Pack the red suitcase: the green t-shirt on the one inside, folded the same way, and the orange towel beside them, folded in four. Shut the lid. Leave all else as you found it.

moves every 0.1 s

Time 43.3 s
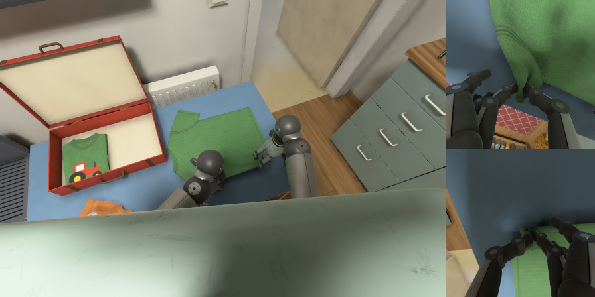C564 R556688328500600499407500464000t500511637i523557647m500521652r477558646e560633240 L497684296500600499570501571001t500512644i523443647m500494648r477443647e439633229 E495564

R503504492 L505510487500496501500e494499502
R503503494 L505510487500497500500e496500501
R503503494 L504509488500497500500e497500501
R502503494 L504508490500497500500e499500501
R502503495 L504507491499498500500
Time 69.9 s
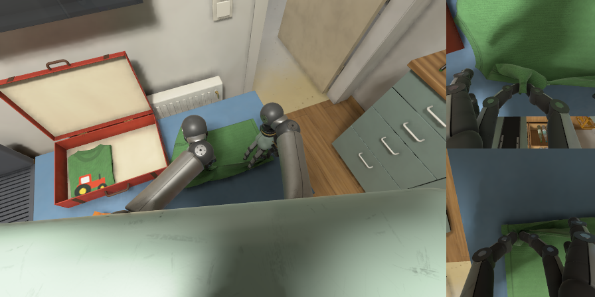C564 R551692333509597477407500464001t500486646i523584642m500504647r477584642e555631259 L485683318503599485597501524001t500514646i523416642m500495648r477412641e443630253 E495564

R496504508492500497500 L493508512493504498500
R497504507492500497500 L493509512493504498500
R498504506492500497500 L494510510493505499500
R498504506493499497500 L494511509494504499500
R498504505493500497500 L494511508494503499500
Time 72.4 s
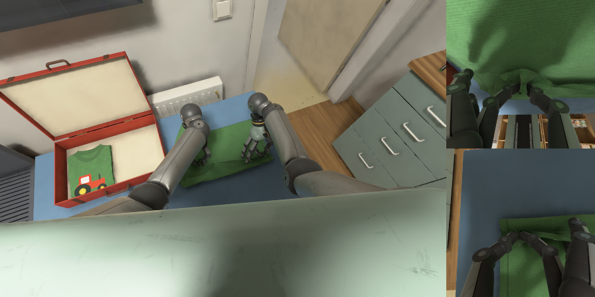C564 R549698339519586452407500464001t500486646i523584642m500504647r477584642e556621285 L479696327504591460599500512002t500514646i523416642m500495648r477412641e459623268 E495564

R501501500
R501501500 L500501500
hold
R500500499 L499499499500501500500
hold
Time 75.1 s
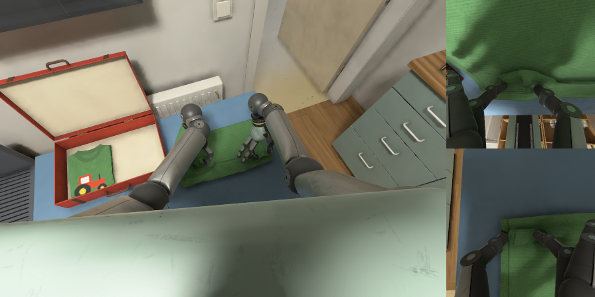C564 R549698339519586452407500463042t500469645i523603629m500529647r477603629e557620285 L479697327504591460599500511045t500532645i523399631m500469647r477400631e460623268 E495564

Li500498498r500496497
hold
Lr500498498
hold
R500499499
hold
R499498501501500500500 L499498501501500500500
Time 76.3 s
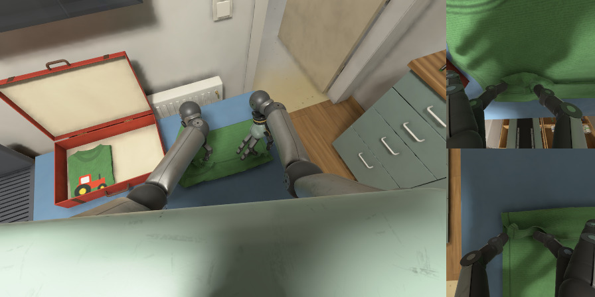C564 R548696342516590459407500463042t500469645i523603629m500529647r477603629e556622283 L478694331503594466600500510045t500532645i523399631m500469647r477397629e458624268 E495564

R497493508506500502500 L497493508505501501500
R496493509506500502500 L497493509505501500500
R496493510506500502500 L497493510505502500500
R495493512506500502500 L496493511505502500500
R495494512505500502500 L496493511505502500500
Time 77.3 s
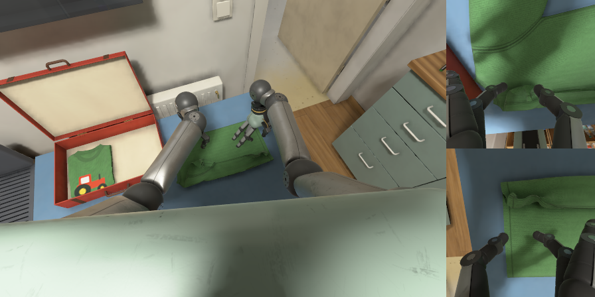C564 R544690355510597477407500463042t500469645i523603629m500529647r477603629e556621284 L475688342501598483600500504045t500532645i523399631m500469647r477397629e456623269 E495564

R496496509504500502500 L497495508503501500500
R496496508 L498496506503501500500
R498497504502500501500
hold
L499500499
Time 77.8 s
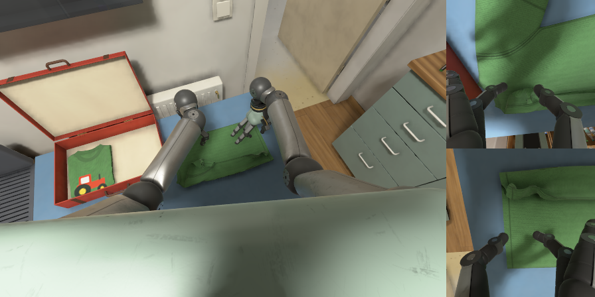C564 R542689359507598481407500463042t500469645i523603629m500529647r477603629e556620285 L474687345500599486600500503045t500532645i523399631m500469647r477397629e456623269 E495564

R500499499
L500499499
hold
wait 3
R501499495501500500500t500502500m500499500 L501498494501499500500t500499500i500498498m500502500
R504499490502500500500t500505500m500495500 L503497489501498500500t500495500m500505500
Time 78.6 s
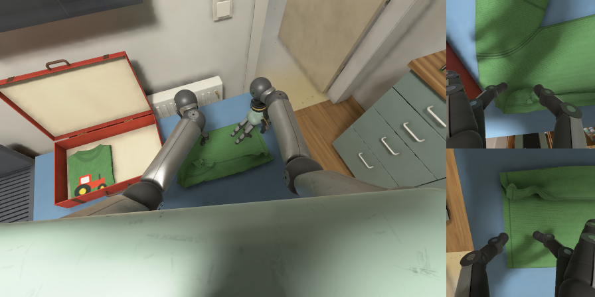C564 R542689358507598481407500463042t500469645i523603629m500529647r477603629e556621284 L475687344500599487600500503045t500532645i523399631m500470647r477397629e455624268 E495564

R505499487503500501500t500509500m500492500 L505497485502497500500t500492500m500508500
R506500485503500501500t500511500m500489500 L506496483502496500500t500489500i500498498m500511500
R507501484503500501500t500503500m500498500 L506498481502495500500t500488500m500511500
R507501483504500502500t500505498i500499501m500493498r500498502 L507498480502495500500t500497499i500498498m500505498r500501501
R507501482504500502500t500502500i500500499m500498500r500500501 L508498479502495501500t500499500m500501500r500501500
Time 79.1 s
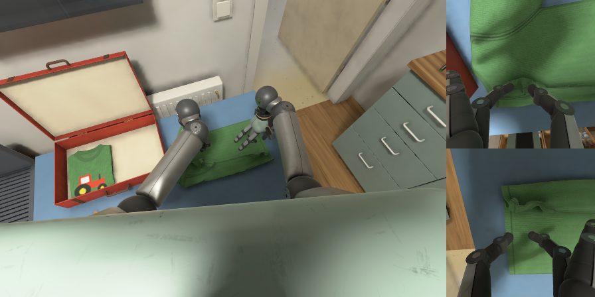C564 R546690351505599487407500463024t500478645i523602629m500520646r477602629e557627273 L478686336501600490599500511020t500520645i523400632m500482646r477397629e451627261 E495564

R508501480504500502500t500505500m500496500 L508499477503495501500t500498500m500502500r500501500
R508501479504500501500i500501499m500497501 L509500476503495500500t500499500m500501500
R508502478504500501500t500503499i500502499m500495498 L510501474503494500500t500495499i500499499m500508498r500501501
R508503477504500502500t500501500i500503497m500499500r500501499 L510503474503494501500t500498500i500497497m500502500r500499500
R509504477504500502500t500502500i500502498m500498500 L510505474503494501500i500497497m500501500
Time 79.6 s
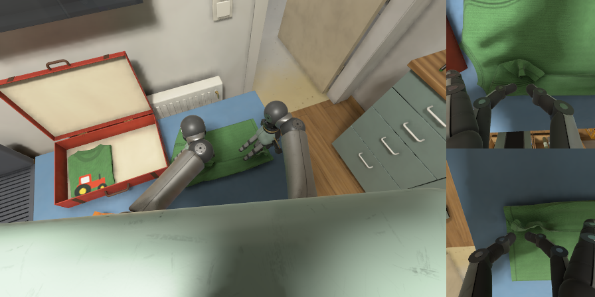C564 R550691340502600495407500463014t500483644i523601631m500514645r477601631e557631257 L483686323500600496598500521014t500518644i523401632m500486645r477398630e445631251 E495564

R507505481504500501500t500505499i500498501m500493498r500499500 L508507478503495500500t500495499i500498498m500506498r500502502
R505506486503500501500t500501500i500501499m500499500r500502498 L506507485503495500500t500499501i500496497m500499501r500500499
R503508491502500501500t500499501m500502501r500504497 L503510491t500497499i500497497m500504499r500501501
R502509495t500498501r500503498 L501513495t500501501i500496496m500496502r500498498
R501510498r500503497 L501514497500500500500i500498498m500497501r500499499
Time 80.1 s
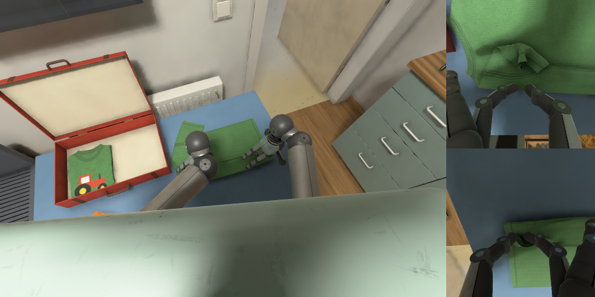C564 R553695334500600500407500463012t500484645i523602629m500514646r477602630e560633249 L486692316500600500596500528010t500516644i523399630m500488646r477398630e446632244 E495564

R500511499 L501512498
Rr500502498 L500507498
R500501499
L499500499
hold
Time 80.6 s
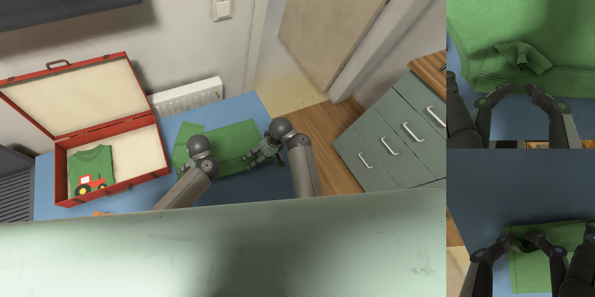C564 R553698334500600500407500463013t500484645i523602629m500515647r477601631e563633249 L486695316500600500596500528014t500517645i523397629m500485647r477398629e450632242 E495564

hold
hold
hold
R499499501 L499499503e499500498
R498499504 L497499506
R497500506 L496500508500501500500
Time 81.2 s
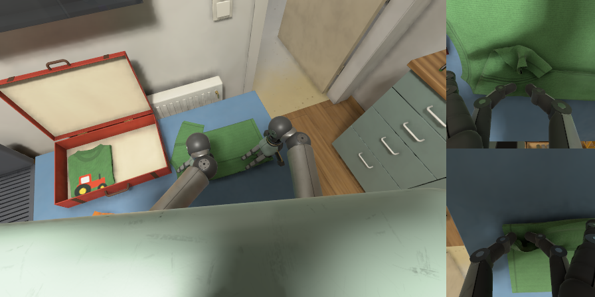C564 R552698335500600500407500463013t500484645i523602629m500515647r477601631e563633250 L485695318500600500596500528014t500517645i523397629m500485647r477398629e450633242 E495564

R497500507 L496500510
R497499508 L495500510500501500500
R496499508 L494500510500502500500
R495499508 L494500512
R496500509 L494500513501501500500
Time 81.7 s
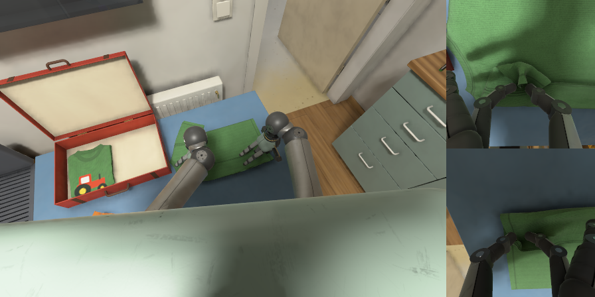C564 R551698340500600500407500463013t500484645i523602629m500515647r477601631e563632254 L483696324500600500597500525014t500517645i523397629m500485647r477398629e452632245 E495564

R496500510 L494500513501502500500
R495500511 L493501514
R495501510 L493502515500502500500
R496500511 L493501515500503500500
R496500511 L492502514500504500500
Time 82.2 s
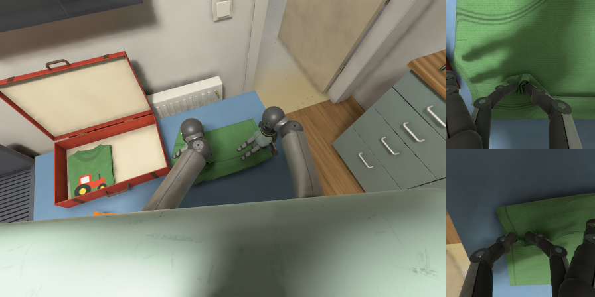C564 R548699346500600500407500463013t500484645i523602629m500515647r477601631e564631261 L479697332500600500598500522014t500517645i523397629m500485647r477398629e456631250 E495564

R495499511 L491503515500504500500
R494499511 L492502516501503500500
R494499512 L492501515501503500500
R495499511 L492501515500504500500
R495497510 L492501516500504500500
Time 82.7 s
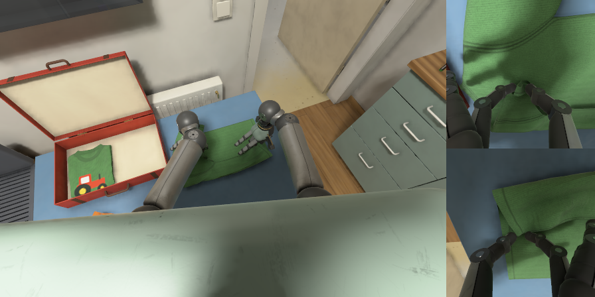C564 R546699353500600500407500463013t500484645i523602629m500515647r477601631e564629268 L475698341500600500599500514014t500517645i523397629m500485647r477398629e458628256 E495564

R495496509 L493500515500503500500e500496511
R495494509 L494499513501503500500
R495493509 L494497512501503500500
R495493508 L496494511500503500500
R496493507 L497492510500503500500
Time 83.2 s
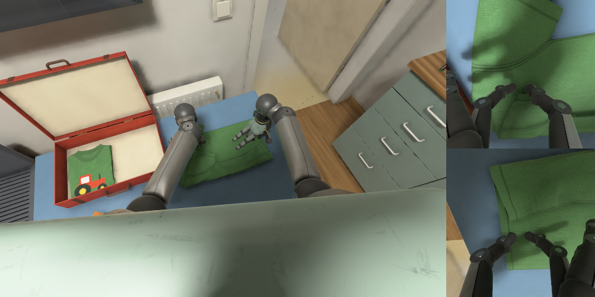C564 R543697358500600500407500463013t500484645i523602629m500515647r477601631e563627273 L472697348500600500600500508014t500517645i523397629m500485647r477398629e458626261 E495564

R497492507 L497490510501503500500
R497492506 L497490508500503500500
R497493504 L497489506500503500500
R498493504 L498490506
R498494503 L499491504500502500500
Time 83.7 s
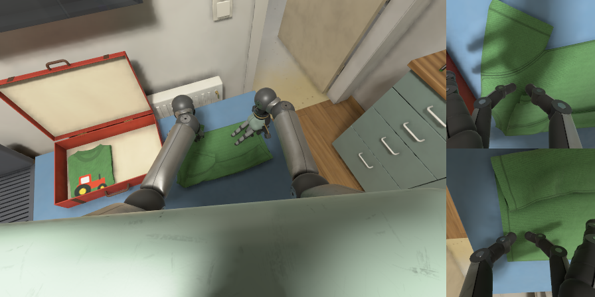C564 R542693361500600500407500463013t500484645i523602629m500515647r477601631e561625276 L471692353500600500600500503014t500517645i523397629m500485647r477398629e457625265 E495564

R498496501 L500494502
hold
R500499499
R500499499
hold
R500498499 L499498499e498503500
Re497506501 Le496507500
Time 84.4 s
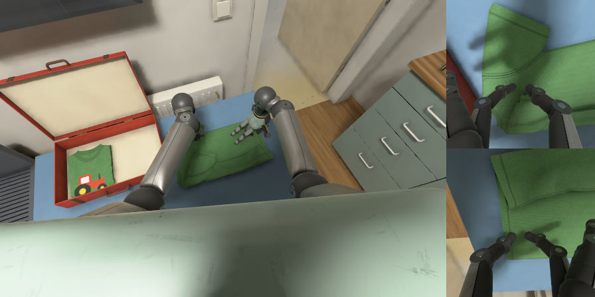C564 R542692361500600500407500463013t500484645i523602629m500515647r477601631e561625276 L471691353500600500600500502014t500517645i523397629m500485647r477398629e456625266 E495564

Re496510500 Le497510501
Re494513500 Le497513502
Re493516501 Le496516502
Re492518501 Le495518503
R499498500e491518501 L500498500e495519504
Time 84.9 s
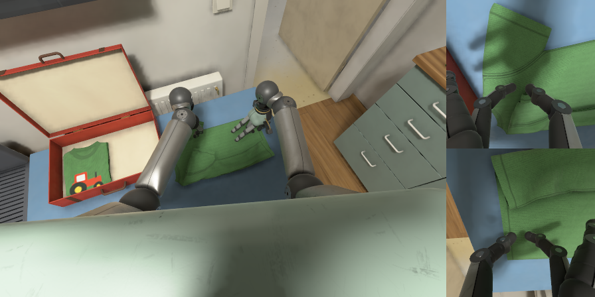C564 R542684361500600500407500463013t500484645i523602629m500515647r477601631e557625275 L471683353500600500600500502014t500517645i523397629m500485647r477398629e453625266 E495564

Re491518502 Le495518504
Re492516502 Le496516504
R500499499e494513503 L500500499e497513504
R500500499e496509503 Le498510504
Re498506503 L500500499
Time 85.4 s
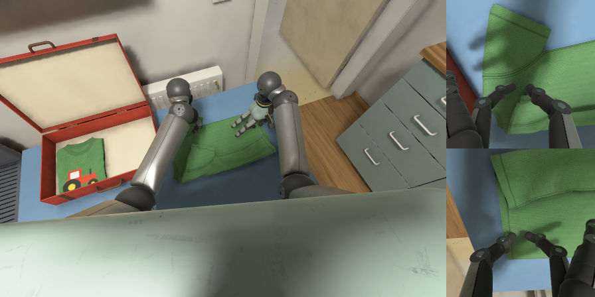C564 R542676361500600500407500463013t500484645i523602629m500515647r477601631e553625275 L471674353500600500600500502014t500517645i523397629m500485647r477398629e451625267 E495564

hold
hold
hold
R499500503t500497500m500503500 L499500503500501500500t500503500m500497500
R497500506t500493500m500507500 L498500508500502499500t500506500m500493500
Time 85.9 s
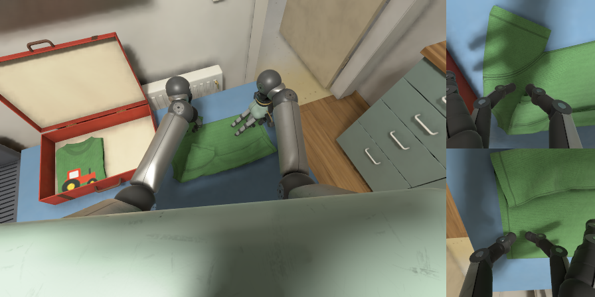C564 R541675363500600500407500463016t500483645i523602629m500516647r477601631e553625276 L470674354500600500600500501017t500518645i523397629m500484647r477398629e451625268 E495564

R495500509499500499500t500490500m500510500 L497499512500502499500t500510500m500490500
R494499511498500499500t500489500m500511500 L497499513501503500500t500511500m500489500
R494499512 L496499515501504500500t500509500
R493499513499500499500 L495500516500504500500m500495500
R493499514498500499500 L495500516500504500500
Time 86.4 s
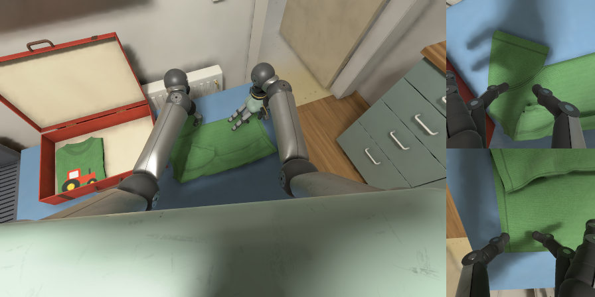C564 R538675369502600497407501463039t500471645i523602629m500528647r477601631e553621284 L468674363500600500600500495040t500530645i523397629m500472647r477398629e453621274 E495564

R493499514 L495500517500505500500
R493500514498500500500 L495500517501505500500
R493500514498501499500 L495500517501504500500
R493500513498501500500 L496502515501504501500
R493502512498500501500 L496504514500504501500
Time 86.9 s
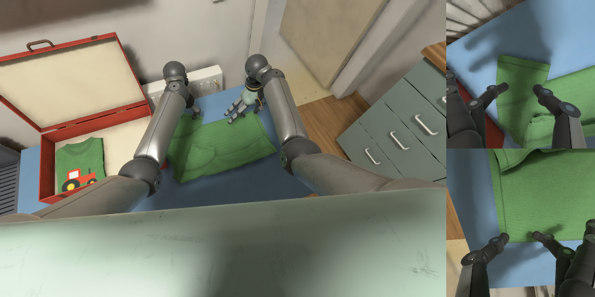C564 R534676377502600492407499464040t500471645i523602629m500528647r477601631e554613295 L466675372499600500599501486042t500531645i523397629m500471647r477398629e455615281 E495564

R494504511 L496506512500503501500
R495505509499500501500 L497506512501503501500
R496504507498500501500 L497506509
R497503506 L497505507501502501500
hold
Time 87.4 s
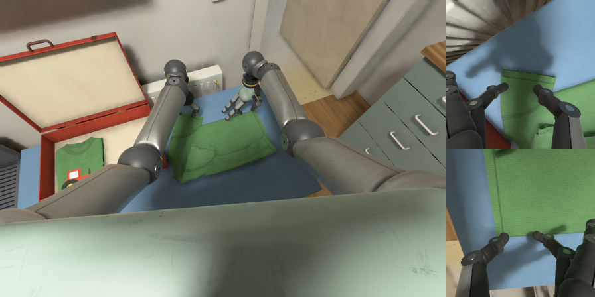C564 R532679382501599489407497464040t500471645i523602629m500528647r477601631e553605303 L464679378498600501598502482042t500531645i523397629m500471647r477398629e456610288 E495564

R500500499500500500500 L500500500
R500498499
hold
R500499499
R502501499 L500501500
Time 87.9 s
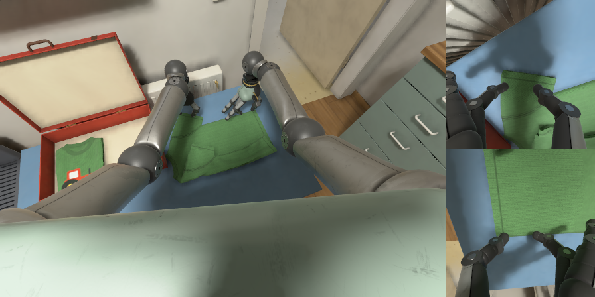C564 R532679382501599489407497464040t500471645i523602629m500528647r477601631e553604304 L464679378498600501598502482042t500531645i523397629m500471647r477398629e456610288 E495564

R504502500 L501503501500501500500
R505504501 L502504501500502500500
R504505501 L502505501500503500500
R502506499 L500507500
R501506498 L499507499
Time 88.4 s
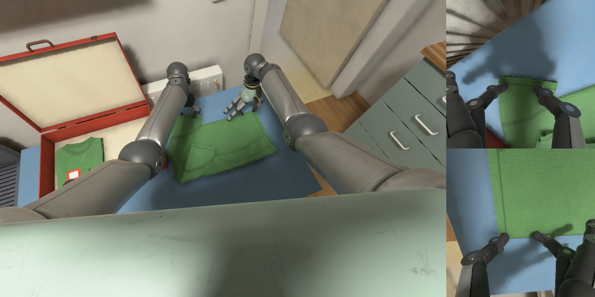C564 R534682383501599489407497464040t500471645i523602629m500528647r477601631e554602305 L465683379498600501598502479042t500531645i523397629m500471647r477398629e457608290 E495564

R500506498 L499505499
R500504499 L500504499
R500503498
Rt500499500
Lt500501500
hold
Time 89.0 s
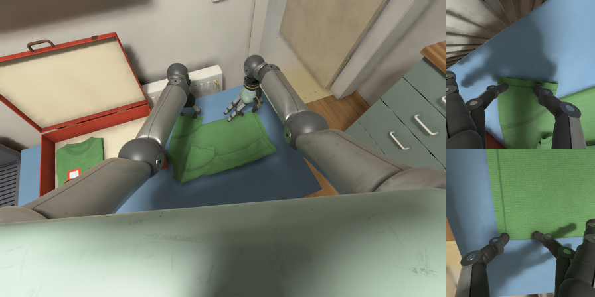C564 R534684384501599490407498464039t500471644i523602629m500528647r477601631e555601307 L465684380498600501598502478041t500530645i523397629m500471647r477398629e457607291 E495564

hold
R499503497t500500501m500498500r500502498 Lt500499500m500502500
R498503497t500504501m500495500 Lt500496500m500505500
R497502497
R496503496t500505500m500495500 Lt500496500m500505500
Rt500505500m500495500 Lt500496500m500505500
R497503496t500505500m500495500 Lt500496500m500505500
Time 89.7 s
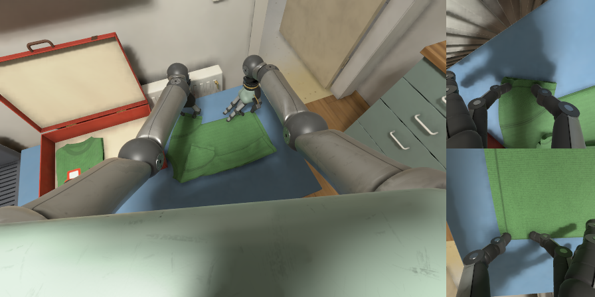C564 R533683384502599490407498464029t500475645i523602629m500522647r477601631e554602307 L465684380498600501598502478031t500527644i523397629m500477646r477398629e457607291 E495564

R497503496t500505500m500495500 Lm500505500
R497503496t500505500m500495500 Lt500496500m500505500
R497503496t500505500m500495500 Lm500505500
R497503495m500495500 Lt500496500m500505500
R497503495t500504500m500494500 Lm500505500
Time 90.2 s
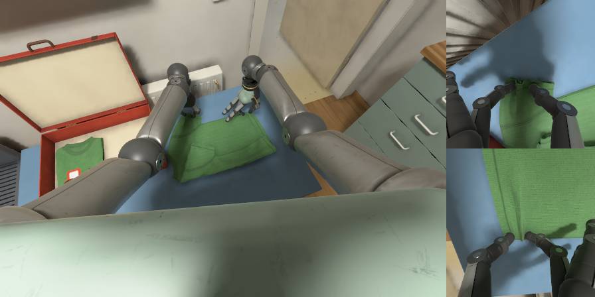C564 R532684383501599490407498464017t500481644i523602629m500515647r477601631e554602306 L465684380498600501598502479021t500523644i523397629m500484646r477398629e457607291 E495564

R497503496t500504501m500494500 Lt500497501m500505500
R497503496m500494500 Lt500497501m500505500
R497503496t500504501m500494500 Lt500496500m500505500
R498503496t500505500m500494499 Lt500495500m500505500
Rt500505500m500494500 Lt500495500m500505500
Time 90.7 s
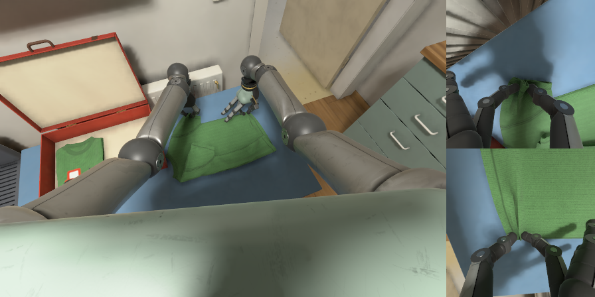C564 R531683383501599490407498464005t500485645i523602629m500508647r477601631e553602306 L465683380498600501598502479010t500519645i523397629m500491646r477398629e457607291 E495564

Rt500499500m500494500 Lm500505500
Rt500499500m500493499 Lt500496500m500505500
Rt500502499m500495498r500502498 Lt500496500m500505500
Rt500508498i500497502m500490495r500500499 Lt500496500m500505500
Rt500512496i500494505m500485492r500497502 Lt500498500m500505500
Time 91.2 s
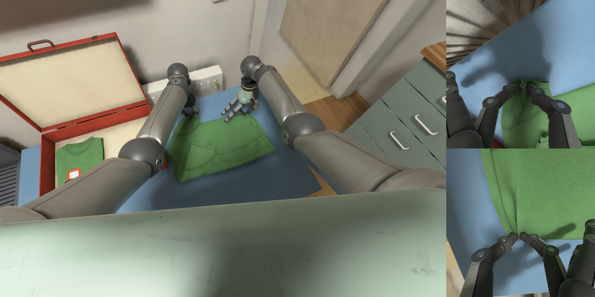C564 R531683383501599490407497464001t500486645i523601630m500505647r477599633e553602306 L465683380498600501598502479002t500516645i523397629m500496647r477398629e457607291 E495564

Rt500512496i500494505m500483491r500495504 Lt500496499i500501501m500507497r500501501
Ri500494505r500495504 Lt500491497i500506505m500513493r500503503
Ri500494505r500496503 Lt500487495m500518490r500506505
R501501497i500493505r500497502 L499500497501499500500i500506505m500517491r500506505
R501500497501500501500i500493504 L499497497i500506505r500506505
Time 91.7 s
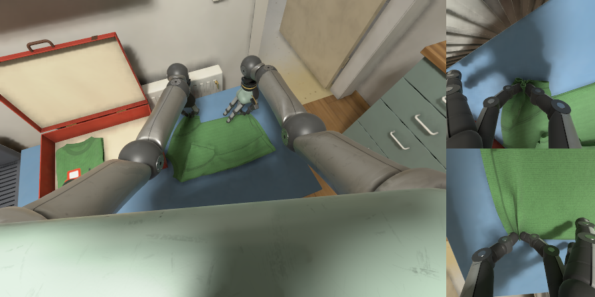C564 R531683383501599490407497464000t500487645i523591638m500505647r477590639e553602306 L465683379498600502598502479001t500515645i523404634m500497647r477403634e457608290 E495564

R501499496502500501500i500493504 L499493496502498499500i500506505r500506505
R501497496503500500500i500493504r500498501 L500490495503498499500i500507505r500507505
R500496496503500500500i500493504r500497502 L500489494503498499500i500506504r500507504
R500496497503500501500i500493504r500497502 L501488494503498499500r500507504
R500496498503500501500i500494503r500497502 L501487494503497498500i500504502r500507504
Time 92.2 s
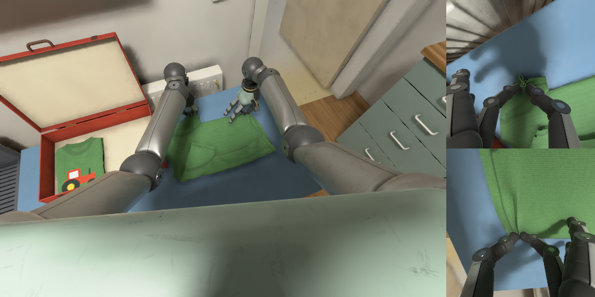C564 R531682382500600495407498464000t500487645i523581644m500505647r477587641e554608301 L465678377500600507599501483001t500515645i523412640m500497647r477413640e456613284 E495564

R500495498503500501500r500499500 L501487493503497498500i500504502r500507504
R500495498504500501500i500497501 L502486491503496499500i500504502r500507504
R501494498505500501500r500499500 L502485490504494500500i500505502r500506503
R501494497506500501500r500496502 L503484487505493500500i500505502
R501494496506500501500r500495502 L504484484506493499500i500505502
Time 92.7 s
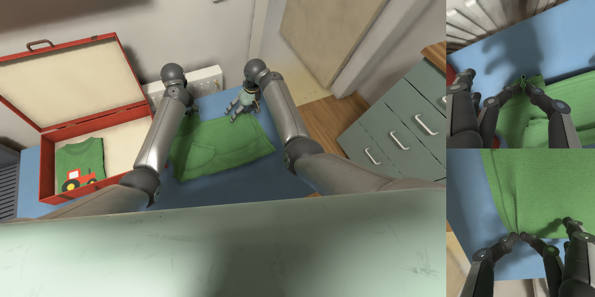C564 R531680381498600504407499464000t500487645i523577645m500505647r477583643e556613295 L467670372501599515600500493001t500515645i523419644m500497647r477421645e455619276 E495564

R501495496506500502500 L505484483506493499500i500504502
R502495496506500502500r500496502 L504485482506492500500r500501500
R502496496506500502500r500497501 L505487481507491500500
R502496495507500502500 L506489480507491501500
R502496495507500502500 L507489479507491501500
